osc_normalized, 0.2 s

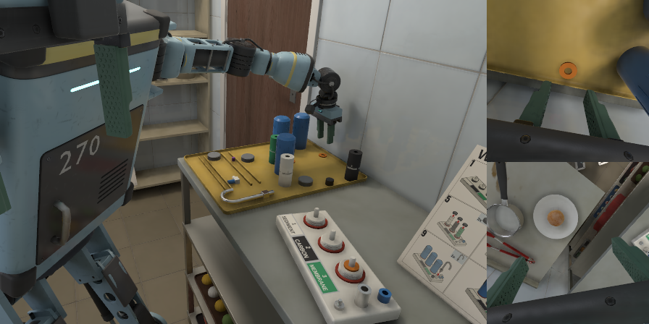R 320 -290 431, 0 0 -100, 0 100 0, 110. L 455 719 76, 9 9 -99, -68 73 0, 44. Base. Camera 500 -466 536, -25 86 -44, 95 30 4

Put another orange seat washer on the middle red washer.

[0.000, 0.000, 0.000, 0.000, 0.000, 0.000, -1.00, 0.007, 0.003, -0.121, 0.000, 0.000, 0.000, 0.21, 0.000, 0.000, 0.000]
